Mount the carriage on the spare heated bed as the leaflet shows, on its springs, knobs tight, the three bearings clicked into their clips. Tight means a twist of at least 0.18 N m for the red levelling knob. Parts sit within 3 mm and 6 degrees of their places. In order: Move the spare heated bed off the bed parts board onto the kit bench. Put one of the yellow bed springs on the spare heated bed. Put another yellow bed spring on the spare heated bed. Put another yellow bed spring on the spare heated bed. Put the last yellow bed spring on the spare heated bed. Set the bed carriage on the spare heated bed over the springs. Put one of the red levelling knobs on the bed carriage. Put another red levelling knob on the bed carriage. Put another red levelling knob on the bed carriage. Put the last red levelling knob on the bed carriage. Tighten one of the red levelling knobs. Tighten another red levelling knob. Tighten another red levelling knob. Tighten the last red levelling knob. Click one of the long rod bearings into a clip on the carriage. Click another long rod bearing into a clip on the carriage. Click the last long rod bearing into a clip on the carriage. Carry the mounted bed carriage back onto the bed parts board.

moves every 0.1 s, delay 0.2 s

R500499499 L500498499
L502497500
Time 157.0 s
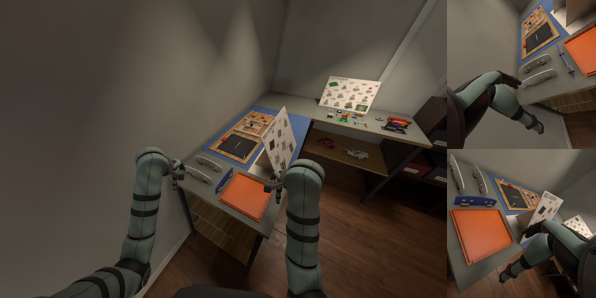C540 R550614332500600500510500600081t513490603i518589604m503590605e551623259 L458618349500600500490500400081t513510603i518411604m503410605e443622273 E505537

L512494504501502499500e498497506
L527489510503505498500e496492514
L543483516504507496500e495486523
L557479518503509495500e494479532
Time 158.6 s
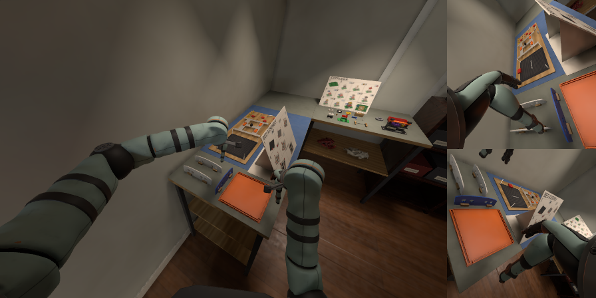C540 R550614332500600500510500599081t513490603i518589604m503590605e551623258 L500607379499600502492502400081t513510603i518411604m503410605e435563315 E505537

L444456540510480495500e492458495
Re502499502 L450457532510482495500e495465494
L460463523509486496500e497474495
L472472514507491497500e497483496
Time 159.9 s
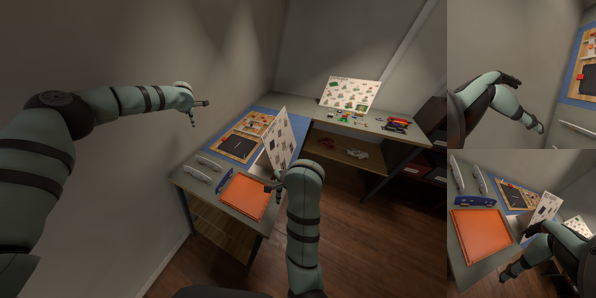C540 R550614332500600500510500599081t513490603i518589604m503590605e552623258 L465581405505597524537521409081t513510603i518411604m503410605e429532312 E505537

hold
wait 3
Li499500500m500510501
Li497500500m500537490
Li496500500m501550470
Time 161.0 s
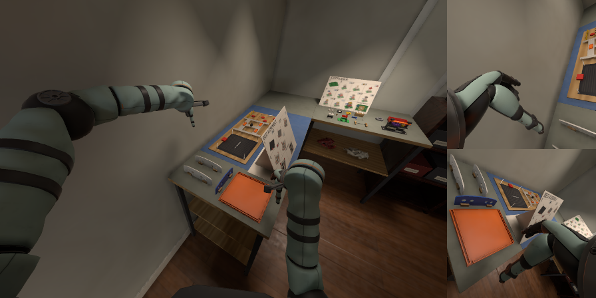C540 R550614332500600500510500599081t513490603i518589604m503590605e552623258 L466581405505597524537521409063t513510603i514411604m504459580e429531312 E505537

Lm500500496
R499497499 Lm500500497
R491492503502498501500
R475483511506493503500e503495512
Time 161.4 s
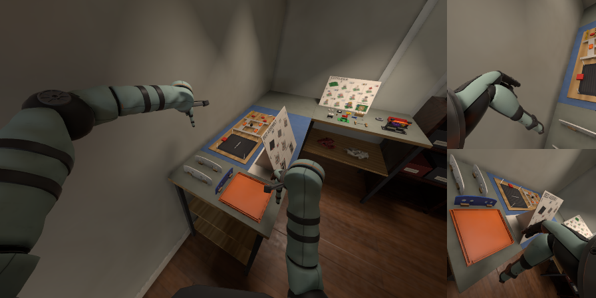C540 R550614332500600500510500599081t513490603i518589604m503590605e552623258 L466581405505597524537521409060t513511603i513412604m505464564e429531312 E505537

R456473517509488504500e508490521
R438464517511484505500e509484529
R422457513512480507500e510478536
R410457503510476507500e510471542 L500498498
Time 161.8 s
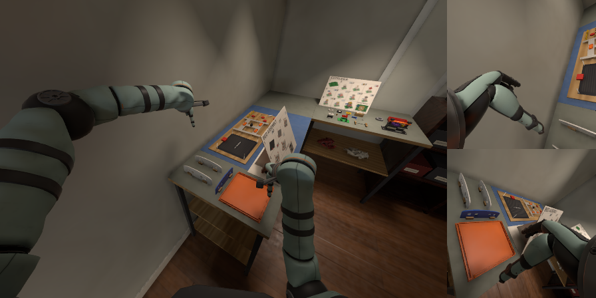C540 R539607337496600507500493600081t513490603i518589604m503590605e552620264 L466581405505597524537521409060t513511603i513412604m505464563e429531312 E505537

R404464489507474505500e511462546
R408477477502475502500e512454547
R419494470497478499500e511445546
R439510470493484495500e510437541
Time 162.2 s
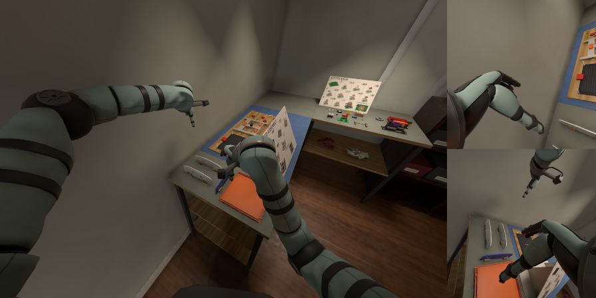C540 R501590339485597518469478592081t513490603i518589604m503590605e555607281 L465581405505597524537521409060t513511603i513412604m505464562e429531312 E505537

R462522477489492492500e509431536
R486528491487502490500e507426529
R508525508488512490500e506425520
R525514524490521492500e504423512
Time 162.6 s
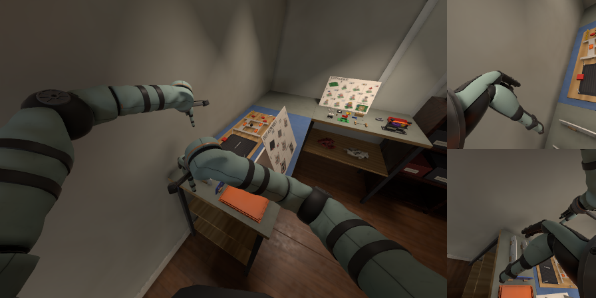C540 R473594327491599506447490584081t513490603i518589604m503590605e559580299 L466581405505597524537521409060t513511603i513412604m505464562e429531312 E505537

R536501537494527495500e503425504
R542486544498531499500e502431497
R543473546501531503500e503437491
R540465543504529506500e503447488
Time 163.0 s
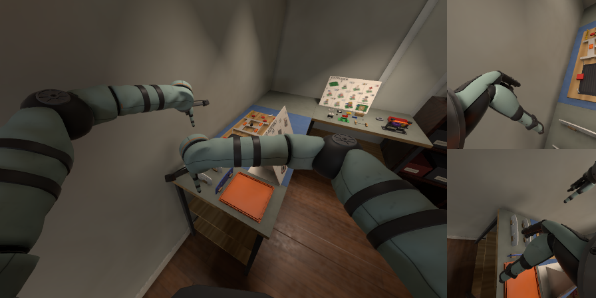C540 R481602336503600493473508596081t513490603i518589604m503590605e560547305 L466581405505597524537520409060t513511603i513412604m505464562e429531312 E505537

R535461538506526507500e501457487
R529464530506521507500e500467488
R521471520505515505500e499478491
R512482511503509503500e499489495
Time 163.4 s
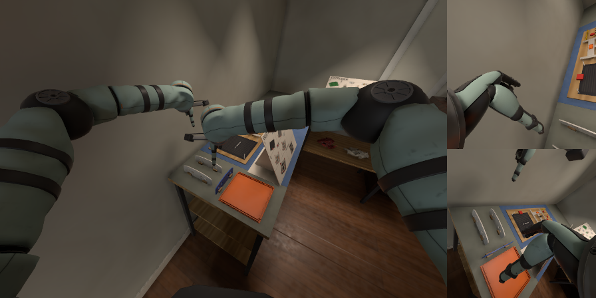C540 R498589356492600498517504599081t513490603i518589604m503590605e562523300 L466581405505597524537521409060t513511603i513412604m505464562e428531312 E505537

R505492503e499496498
hold
hold
hold
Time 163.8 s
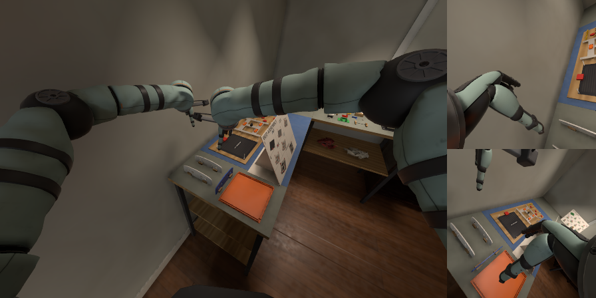C540 R504581362486599504531501595081t513490603i518589604m503590605e562516297 L466580405505597524537521409060t513511603i513412604m505464562e428531312 E505537

hold
hold
R501498498
R501497497
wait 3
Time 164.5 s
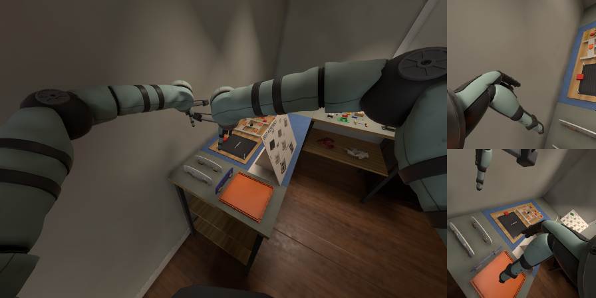C540 R504581362487599504531500595081t513490603i518589604m503590605e562515297 L466580405505597524537521409060t513511603i513412604m505464562e428531312 E505537

Rm500498500
Ri498500500m500483498
Ri496500500m500460486
Ri496500500m501452466
Ri497500500m502465461
Rm502485471
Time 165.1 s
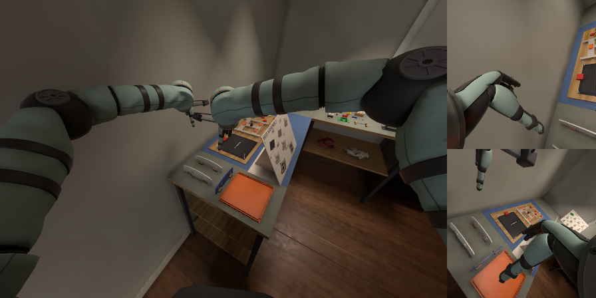C540 R504580362487599504531500595078t513490603i516589604m503571603e562515297 L466580405505597524537521409060t513511603i513412604m505464562e429531312 E505537

Rm501497487
hold
hold
Rm500500499
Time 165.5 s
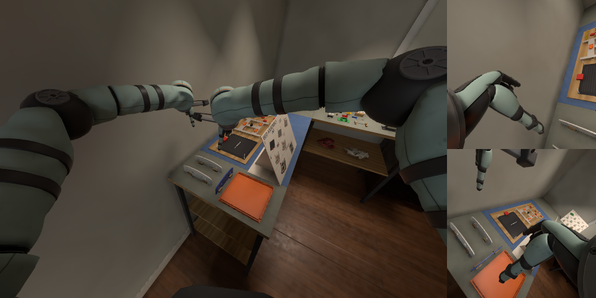C540 R504580362487599504531500595061t513489603i513589604m505537564e562515297 L466580405505597524537521409060t513511603i513412604m505464562e429531312 E505537

hold
Re501504501 L501497498e502504501
R501497498e501505501 Le502505501
Re501506500 Le501506501
Re501507500 Le501507501
Re501508500 Le501508501
